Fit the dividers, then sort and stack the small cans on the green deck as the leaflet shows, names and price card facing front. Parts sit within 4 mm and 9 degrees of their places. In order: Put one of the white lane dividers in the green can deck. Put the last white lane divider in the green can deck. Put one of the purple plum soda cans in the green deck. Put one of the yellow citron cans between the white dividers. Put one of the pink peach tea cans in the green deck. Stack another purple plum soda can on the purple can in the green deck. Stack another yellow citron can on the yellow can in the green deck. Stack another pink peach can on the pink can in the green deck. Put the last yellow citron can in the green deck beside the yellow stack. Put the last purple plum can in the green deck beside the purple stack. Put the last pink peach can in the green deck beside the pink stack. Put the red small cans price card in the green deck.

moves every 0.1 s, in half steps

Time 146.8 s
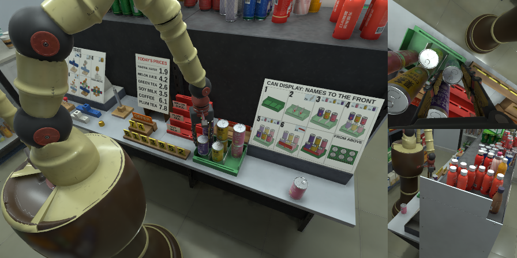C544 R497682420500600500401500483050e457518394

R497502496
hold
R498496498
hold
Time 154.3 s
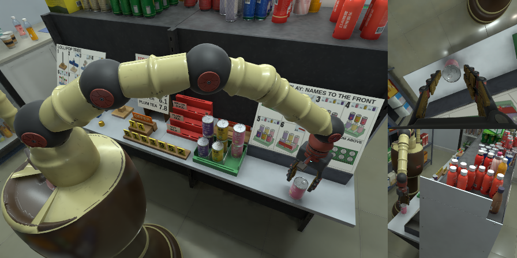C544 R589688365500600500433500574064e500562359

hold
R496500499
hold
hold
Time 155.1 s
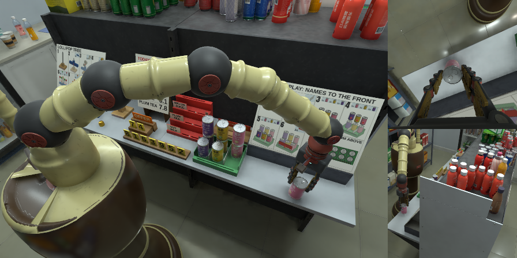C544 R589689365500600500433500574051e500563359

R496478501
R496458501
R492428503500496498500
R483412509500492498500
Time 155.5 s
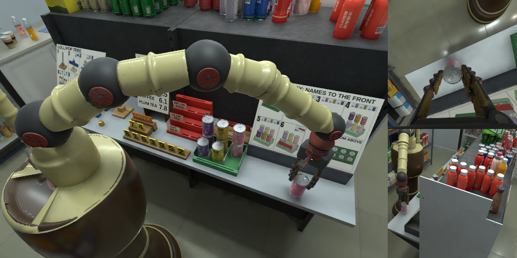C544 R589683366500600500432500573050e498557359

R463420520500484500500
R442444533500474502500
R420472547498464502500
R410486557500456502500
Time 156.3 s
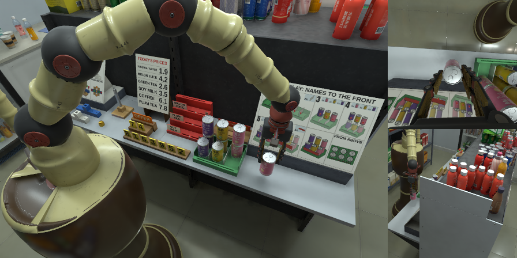C544 R561671383501600500406501534050e481530369

R398496561500450502500
R400496560500452502500
R407498555500456502500
R417504550500460502500
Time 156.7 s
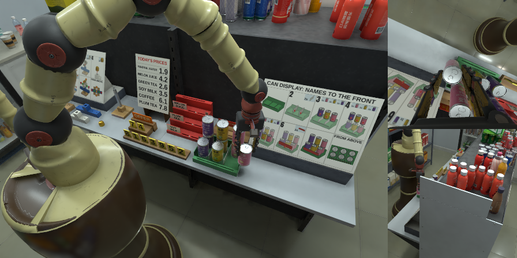C544 R540671395500600500400500499050e472522376

R437522538500470502500
R462538528500480500500
R482544515
R495536507
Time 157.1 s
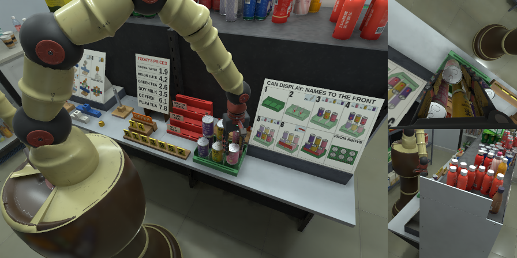C544 R529678403500600499402500479050e471524381

R498516502502500500500
R496502501
hold
hold
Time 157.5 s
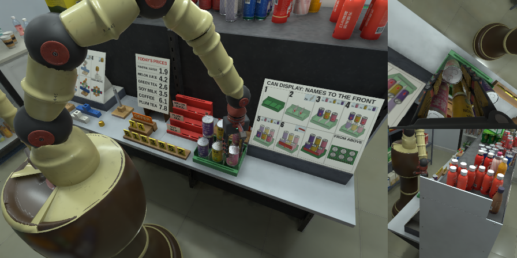C544 R529682403500600500402500479050e472526382

hold
R500500502
R500504502
R498506502
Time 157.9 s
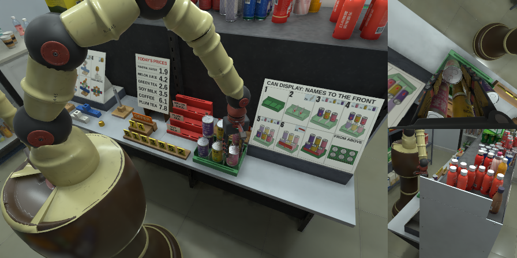C544 R529682403500600500402500479050e473527382

R498504500
R496504499
R496506499500500500515
R496502501500500500509
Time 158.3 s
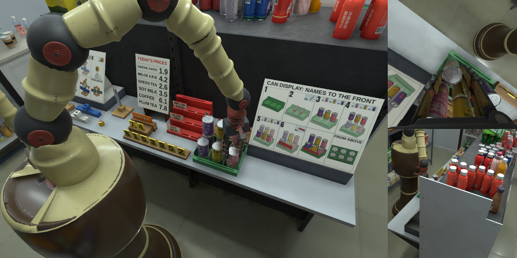C544 R529684404500600500402500479050e473528382

R498500500
hold
hold
hold
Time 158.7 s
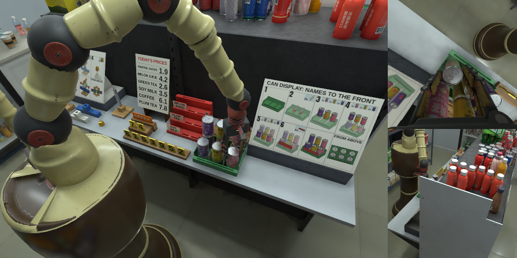C544 R530685404500600500402500479060e474529382

hold
hold
R496480501
R498462500
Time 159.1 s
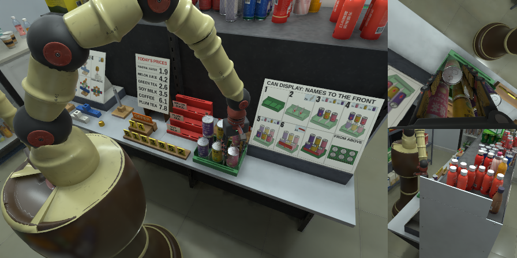C544 R529684404500600500402500479060e473528382

R497436496
R493418493
R493398497500498500500
R493392505500494500500
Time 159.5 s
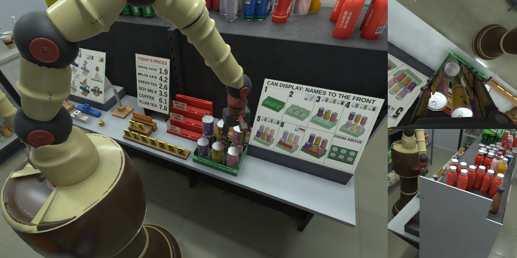C544 R529668403500600500402501478060e466517379

R494400523500486500500
R497418545500476500461
R499442571500462500500
R502464593502452500500
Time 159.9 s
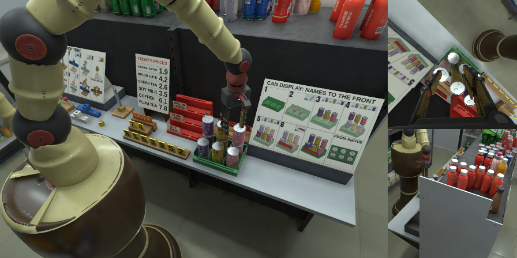C544 R528651411501600501407502462060e458510380

R500482605502448500500
R501492609504446497500
R501498609504446497500
R503502607504448497500
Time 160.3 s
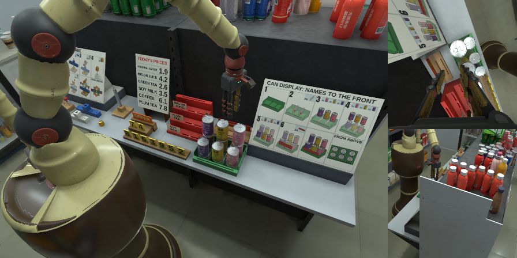C544 R529650434501600502429502430037e458513391

R503518599504452497500
R506536590503458495500
R510556575504470497500
R512570561504480497500
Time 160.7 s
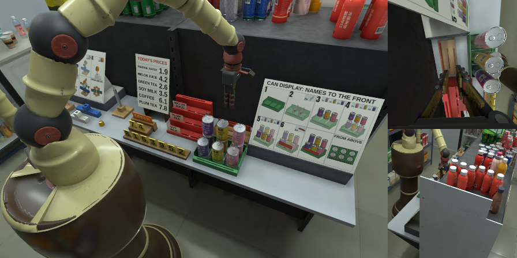C544 R531657454502600503452504412021e462523402

R513580543504490497500
R511584531504496497500
R510584523
R511584520
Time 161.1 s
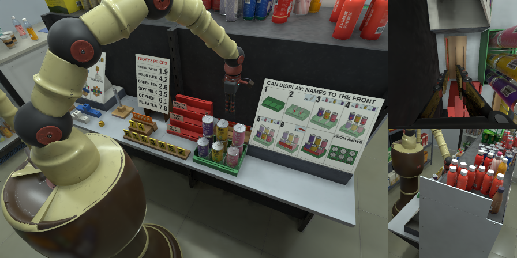C544 R533672461502600504457505410021e468536409

R511578519
R508568515
R505546507
R502526502
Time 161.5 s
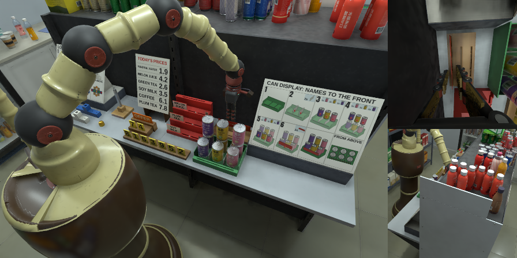C544 R535689465502600504457505410021e472548414

R500508498
hold
R497496496500500500500
hold
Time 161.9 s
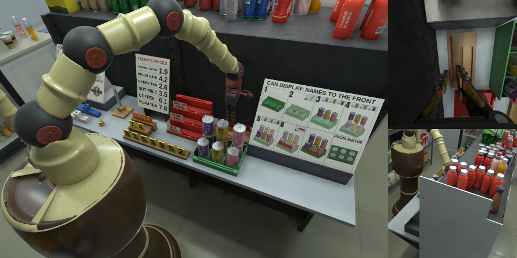C544 R535690465502600505457505410021e472549414

R500498498
hold
hold
hold
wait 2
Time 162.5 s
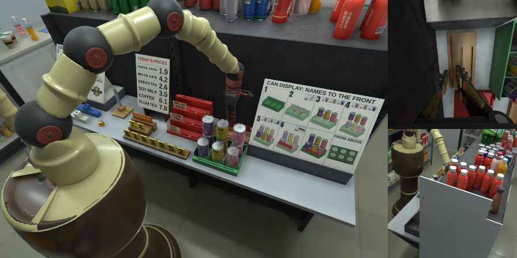C544 R535691465502600505457505410021e473549414

R499496496
hold
hold
hold
R488502504
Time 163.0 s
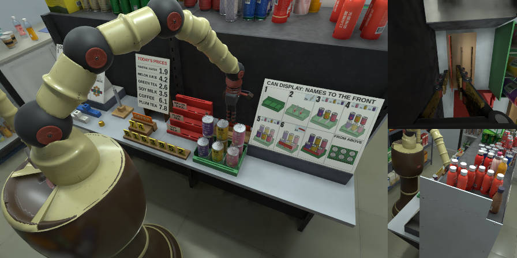C544 R535691465502600505457505410021e473549414

R480510511
R474520514
R476526514
R483528507
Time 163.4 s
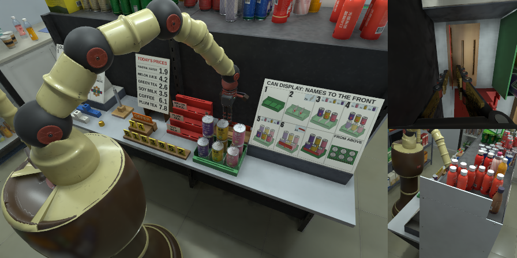C544 R531695468502600505457505410021e471551416

R494524501
R500512498
R500502498
hold
R498496498500500500479
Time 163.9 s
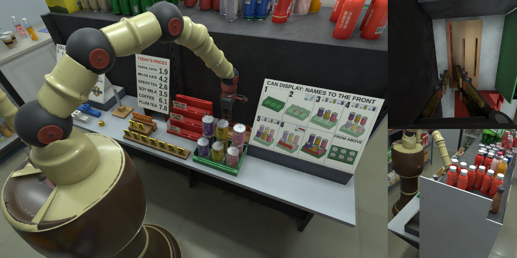C544 R531699468502600505457505410021e472554417

hold
hold
hold
hold
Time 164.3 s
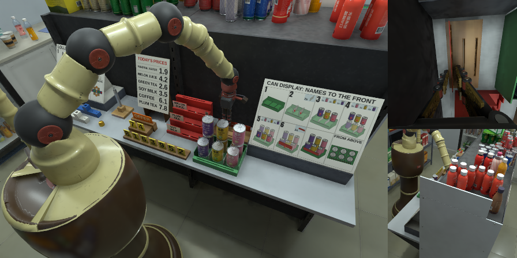C544 R531699468502600505457505410017e472554417

hold
hold
hold
hold
